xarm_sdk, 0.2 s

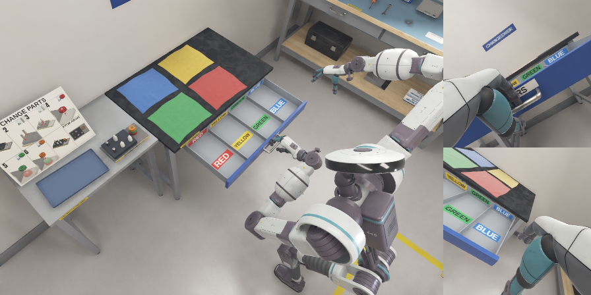R 543 -630 959, 0 0 -100, 100 0 0, 119, tips 21 -14 152, 30 130 154, 6 130 155. L 549 -230 750, 57 0 -82, -82 -1 -57, 28, tips 21 -34 153, 30 -83 155, 6 -81 154. Base. Camera 256 737 2158, 31 -44 -84, -75 -66 7
right.set_servo_cartesian([543.4, -630.3, 958.9, 180.0, 0.0, 90.0])
right.set_gripper_position(850)
right.move_thumb(21.3, -13.6, 151.9)
right.move_index(30.0, 129.6, 153.6)
right.move_middle(5.7, 130.3, 154.5)
left.set_servo_cartesian([548.7, -230.5, 749.7, -145.0, -0.2, -89.7])
left.set_gripper_position(198)
left.move_thumb(21.3, -33.7, 152.9)
left.move_index(29.9, -82.6, 154.8)
left.move_middle(5.7, -81.1, 154.3)
base.move(0.0, 0.0, 0.0)

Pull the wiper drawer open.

right.set_servo_cartesian([543.6, -630.3, 958.9, 180.0, 0.0, 90.0])
right.move_thumb(21.2, -13.5, 151.9)
left.set_servo_cartesian([543.8, -229.6, 758.7, -145.1, -0.2, -89.7])
left.set_gripper_position(212)
left.move_thumb(21.2, -33.9, 152.9)
left.move_index(30.0, -82.5, 154.8)
left.move_middle(5.5, -86.0, 155.3)
